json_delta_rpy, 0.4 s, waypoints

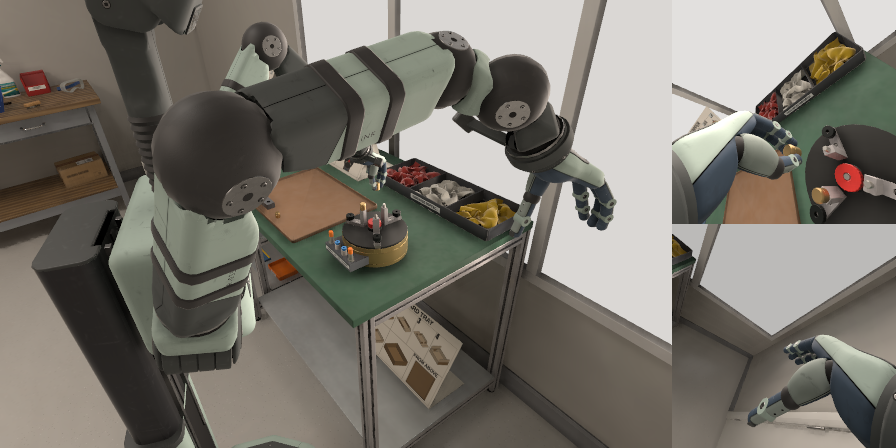R 525 -250 458, 0 0 -100, 100 0 0, 81, tips 13 -10 103, 18 89 104, 3 89 105, -11 90 102. L 498 387 201, 0 0 -100, -77 -63 0, 8, tips 13 -27 104, 21 -48 105, 4 -48 105, -9 -36 47. Base. Camera 180 -625 762, 16 83 -54, 97 -23 -7

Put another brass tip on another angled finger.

{"right": {"position": {"x": 0.3, "y": 0.9, "z": 0.0}}, "left": {"position": {"x": 13.6, "y": -22.7, "z": -25.6}, "rotation": {"roll": -0.6, "pitch": 0.0, "yaw": -1.0}, "grip": 0.00, "thumb": {"thumb_x": 0.9, "thumb_y": -13.6, "thumb_z": -4.9}, "index": {"index_x": -1.8, "index_y": 7.2, "index_z": -2.7}, "middle": {"middle_x": 0.6, "middle_y": 6.1, "middle_z": -3.1}, "ring": {"ring_x": 0.0, "ring_y": 0.0, "ring_z": -0.1}}, "base": {"forward": -0.1, "left": 0.1, "turn_left": 0.0}}
